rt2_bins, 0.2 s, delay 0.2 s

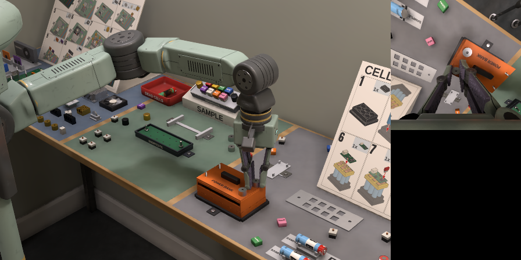R 449 -532 72, 0 0 -100, -15 99 0, 15. Base. Camera -648 -953 856, 78 40 -49, 43 -90 -5

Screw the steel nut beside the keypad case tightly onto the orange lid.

0 128 128 128 128 128 38 239 128 128 128
